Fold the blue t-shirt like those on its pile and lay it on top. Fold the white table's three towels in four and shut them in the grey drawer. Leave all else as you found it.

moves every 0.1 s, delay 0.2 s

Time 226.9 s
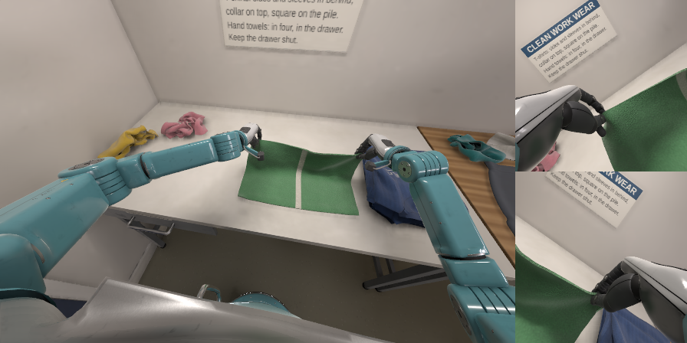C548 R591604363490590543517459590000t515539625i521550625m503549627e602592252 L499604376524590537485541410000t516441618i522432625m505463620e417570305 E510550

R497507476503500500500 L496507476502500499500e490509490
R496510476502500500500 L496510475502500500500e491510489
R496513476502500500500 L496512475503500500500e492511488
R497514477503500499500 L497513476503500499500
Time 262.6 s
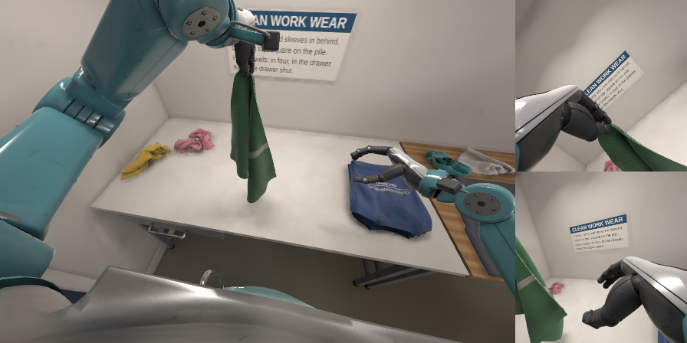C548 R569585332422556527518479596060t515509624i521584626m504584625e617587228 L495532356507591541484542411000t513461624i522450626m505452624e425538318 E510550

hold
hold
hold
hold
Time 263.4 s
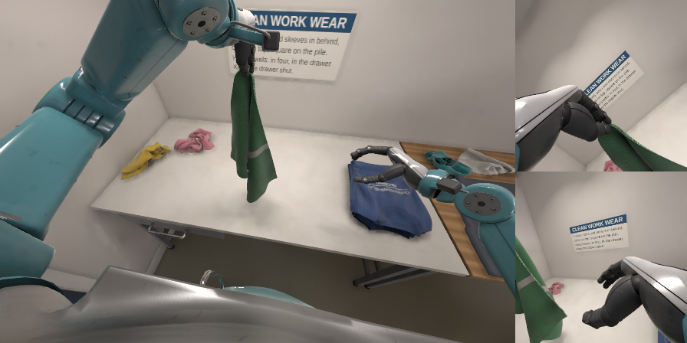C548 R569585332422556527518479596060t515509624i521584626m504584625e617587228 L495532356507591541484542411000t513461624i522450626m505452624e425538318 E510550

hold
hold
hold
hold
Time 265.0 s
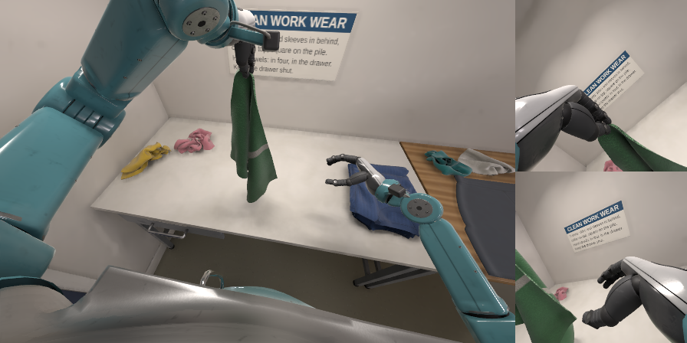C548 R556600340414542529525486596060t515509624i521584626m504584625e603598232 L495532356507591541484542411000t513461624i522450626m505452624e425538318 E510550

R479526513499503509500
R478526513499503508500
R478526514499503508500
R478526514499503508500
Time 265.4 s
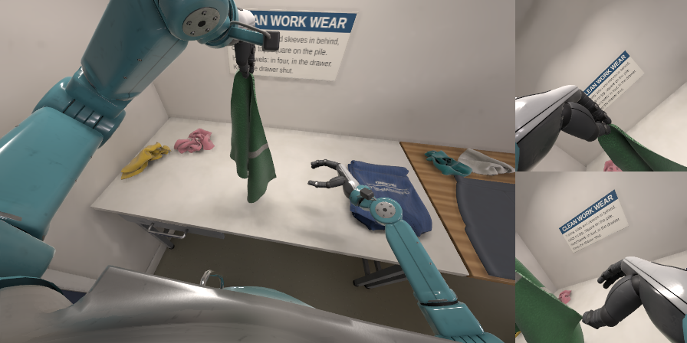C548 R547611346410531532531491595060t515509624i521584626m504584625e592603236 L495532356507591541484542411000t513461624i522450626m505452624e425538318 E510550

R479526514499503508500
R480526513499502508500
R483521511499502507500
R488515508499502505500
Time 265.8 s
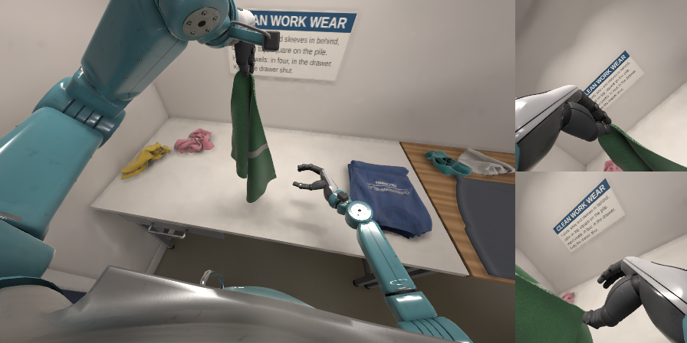C548 R537621352409520535535496594060t515509624i521584626m504584625e579607241 L495532356507591541484542411000t513461624i522450626m505452624e425538318 E510550

R494508504
R498503501
hold
R500500500500500500500
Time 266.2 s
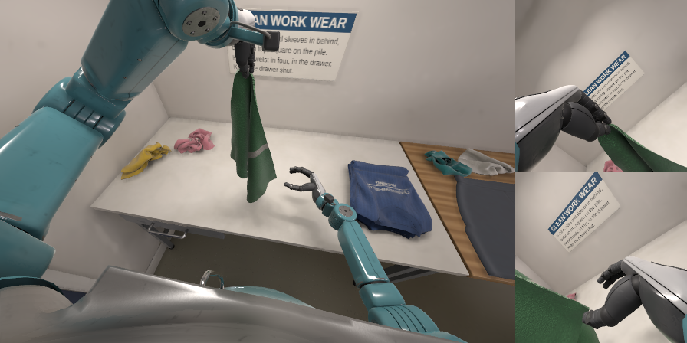C548 R532628355408514537537500593060t515509624i521584626m504584625e570607245 L495532356507591541484542411000t513461624i522450626m505452624e425538318 E510550

hold
hold
hold
hold
hold
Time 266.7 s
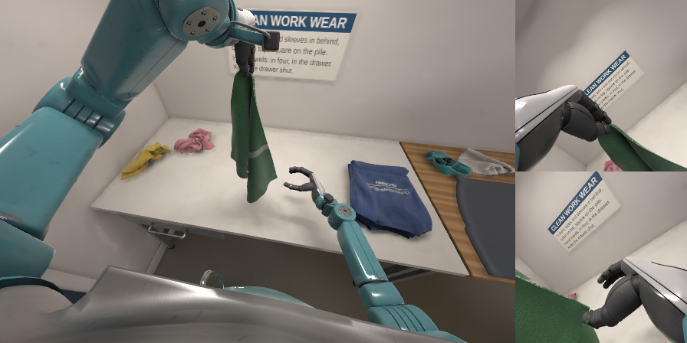C548 R532628355408514537537500593060t515509624i521584626m504584625e569607245 L495532356507591541484542411000t513461624i522450626m505452624e425538318 E510550

hold
hold
hold
hold
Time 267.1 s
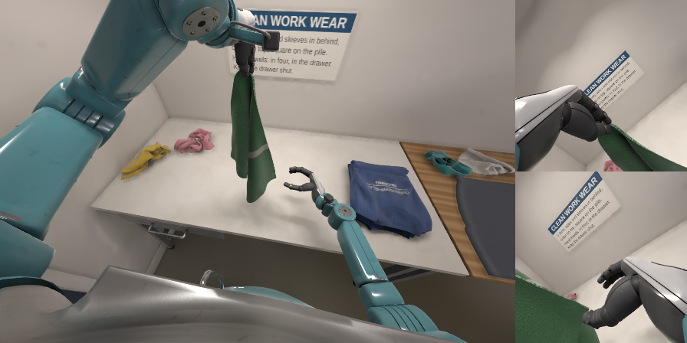C548 R532628355408514537537500593060t515509624i521584626m504584625e569607245 L495532356507591541484542411000t513461624i522450626m505452624e425538318 E510550

hold
hold
hold
hold
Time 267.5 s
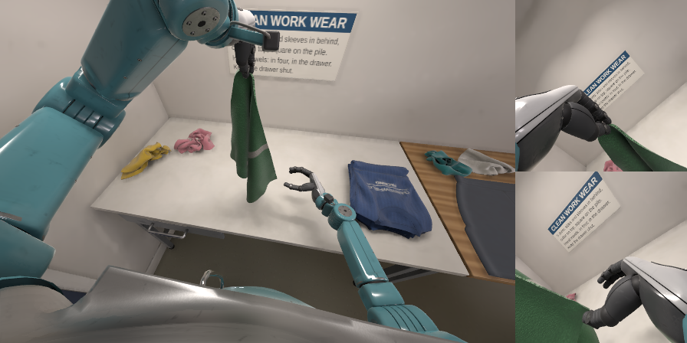C548 R532628355408514537537500593060t515509624i521584626m504584625e569607245 L495532356507591541484542411000t513461624i522450626m505452624e425538318 E510550

hold
hold
hold
hold
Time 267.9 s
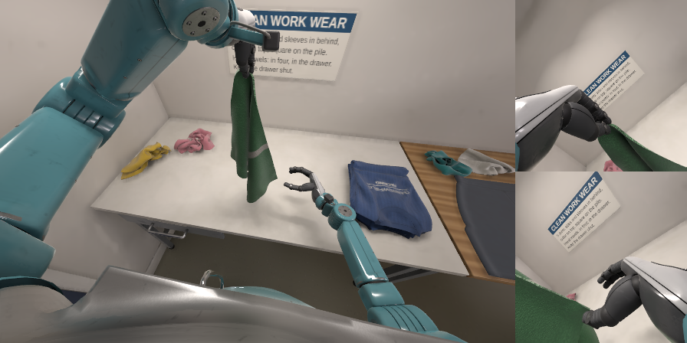C548 R532628355408514537537500593060t515509624i521584626m504584625e569607245 L495532356507591541484542411000t513461624i522450626m505452624e425538318 E510550

hold
hold
hold
hold
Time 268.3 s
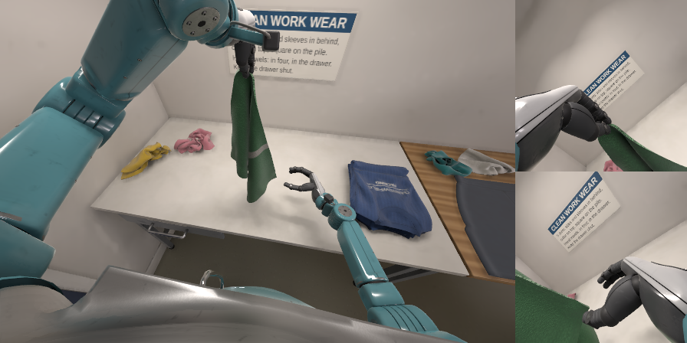C548 R532628355408514537537500593060t515509624i521584626m504584625e569607245 L495532356507591541484542411000t513461624i522450626m505452624e425538318 E510550

hold
hold
hold
hold
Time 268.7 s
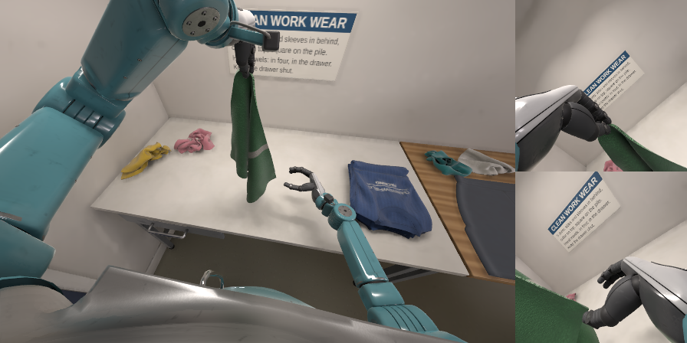C548 R532628355408514537537500593060t515509624i521584626m504584625e569607245 L495532356507591541484542411000t513461624i522450626m505452624e425538318 E510550

hold
hold
hold
hold
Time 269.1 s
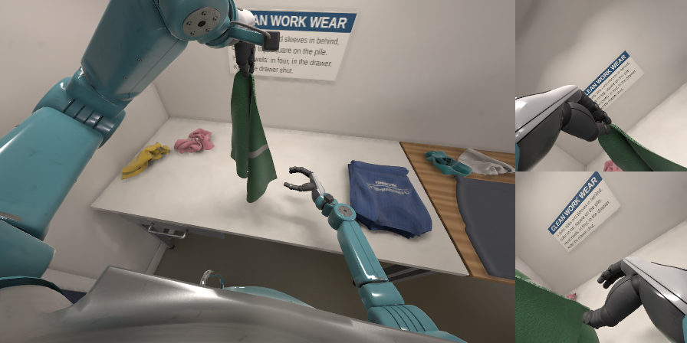C548 R532628355408514537537500593060t515509624i521584626m504584625e569607245 L495532356507591541484542411000t513461624i522450626m505452624e425538318 E510550

hold
hold
hold
hold
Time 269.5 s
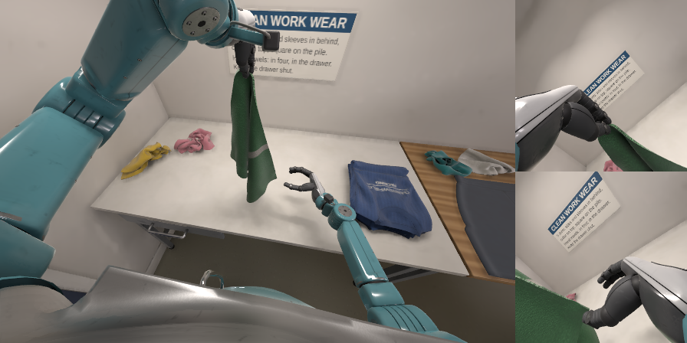C548 R532628355408514537537500593060t515509624i521584626m504584625e569607245 L495532356507591541484542411000t513461624i522450626m505452624e425538318 E510550

hold
hold
hold
hold
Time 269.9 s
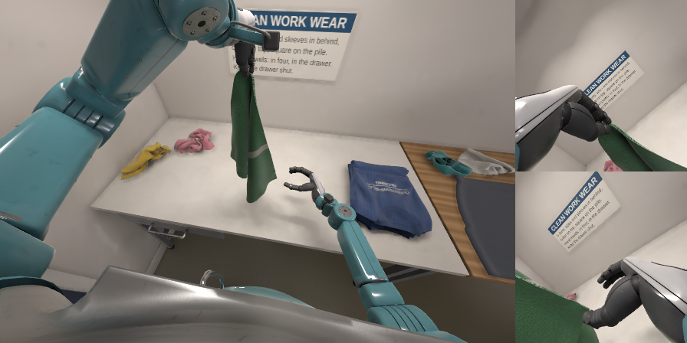C548 R532628355408514537537500593060t515509624i521584626m504584625e569607245 L495532356507591541484542411000t513461624i522450626m505452624e425538318 E510550

hold
hold
hold
hold
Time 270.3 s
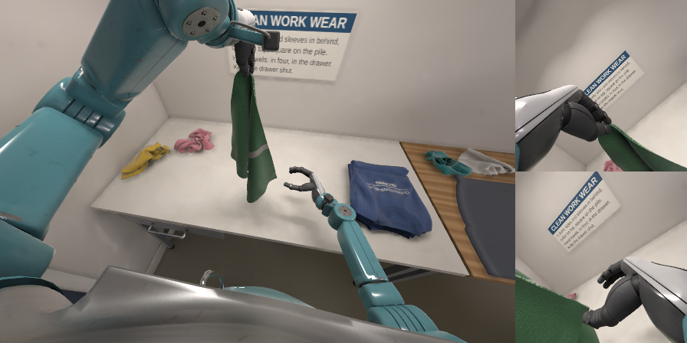C548 R532628355408514537537500593060t515509624i521584626m504584625e569607245 L495532356507591541484542411000t513461624i522450626m505452624e425538318 E510550

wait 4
R495501501500497500500
R489502502500494500500
R483502504500491500500
R478503505500488500500
R476503506500487500500
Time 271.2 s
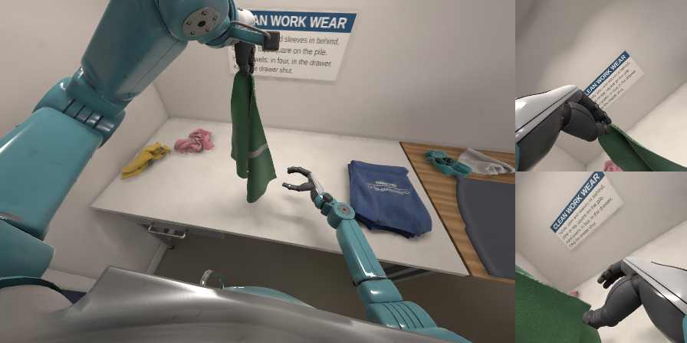C548 R529628356407514533533500594060t515509624i521584626m504584625e569607247 L495532356507591541484542411000t513461624i522450626m505452624e425538318 E510550

R476503506500487500500
R481502505500489499500
R486501503500492499500
R493501501
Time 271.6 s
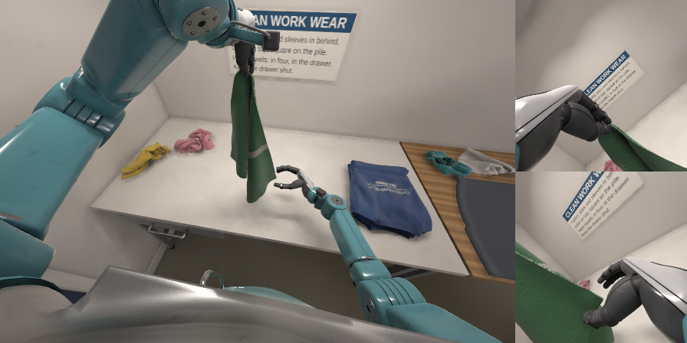C548 R520630357402513516516500599060t515509624i521584626m504584625e566603258 L495532356507591541484542411000t513461624i522450626m505452624e425538318 E510550

R498500500500499500500
R500500500
hold
hold
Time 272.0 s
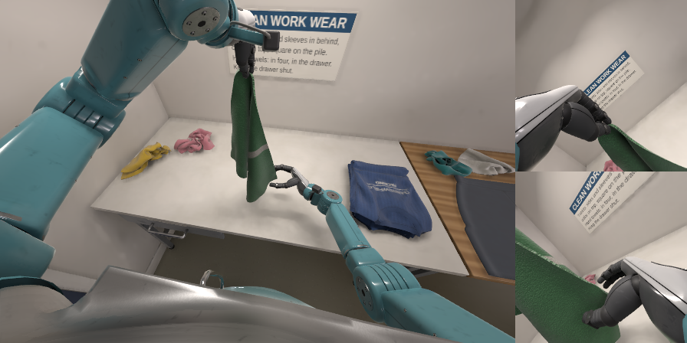C548 R516630357401514509509500600060t515509624i521584626m504584625e565600263 L495532356507591541484542411000t513461624i522450626m505452624e425538318 E510550

Rt500506500i500496500m500495500
hold
Rt500506500m500495500
Rt500504500i500495500m500495500
Rt500504500i500495500m500495500
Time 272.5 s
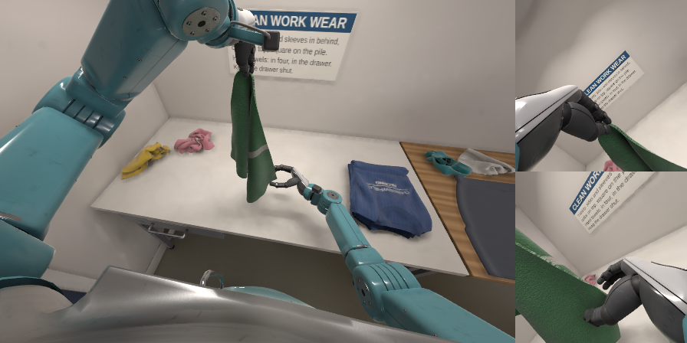C548 R516630358401514509509500600052t515514625i521581626m504580626e565600263 L495532356507591541484542411000t513461624i522450626m505452624e425538318 E510550

Rt500504500i500494500m500494500
Rt500504500i500494500m500494500
Rt500504500i500494500m500494500
Rt500504500i500493500m500494500
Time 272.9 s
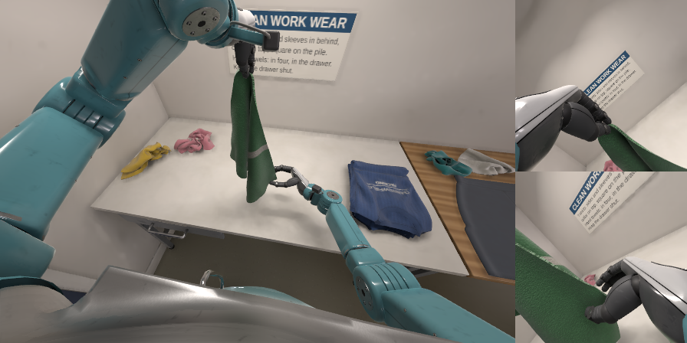C548 R516630358401514509509500600042t515518625i521576626m504574626e565600263 L495532356507591541484542411000t513461624i522450626m505452624e425538318 E510550

Rt500504500i500493500m500494500
Rt500504500i500493500m500494500
Rt500505500i500493500m500494500
Rt500505500i500493500m500494500
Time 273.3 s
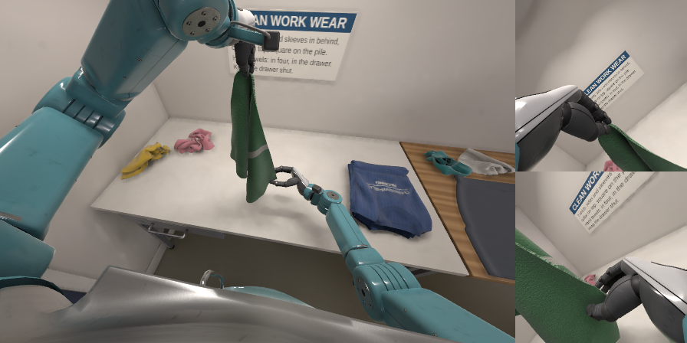C548 R516630358401514509509500600030t515523625i521567626m504567626e565600263 L495532356507591541484542411000t513461624i522450626m505452624e425538318 E510550

Rt500505500i500493500m500494500
Rt500505500i500493500m500494500
Rt500505500i500493500m500494500
Rt500505500i500493500m500494500
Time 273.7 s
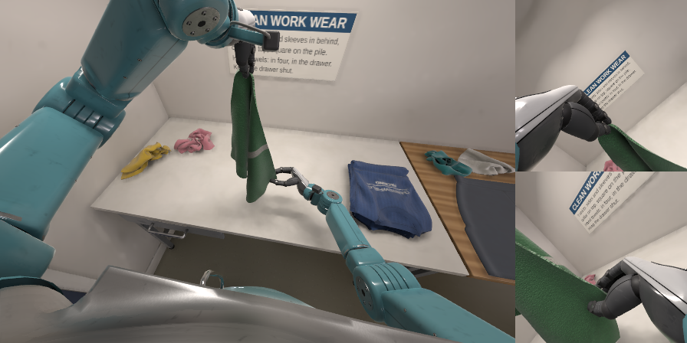C548 R516630358401514509509500600017t516528625i521559626m504560626e565600263 L495532356507591541484542411000t513461624i522450626m505452624e425538318 E510550

Rt500506500i500492499m500494500
Rt499506500i500492498m500494500
Rt499506499m500494499
Rt499507499m500494499
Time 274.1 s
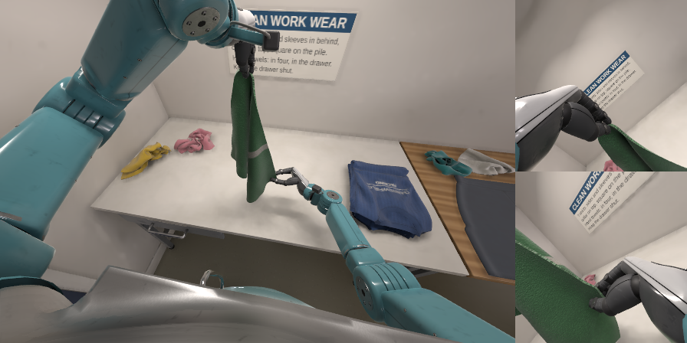C548 R516630358401514509509500600005t516533625i521553626m504554626e565600263 L495532356507591541484542411000t513461624i522450626m505452624e425538318 E510550

Rt500510497i499493498m500496498
Rt502524491i497484493m501491495
Rt504537482i496475487m502487492
Rt504540479i495474485m502485491
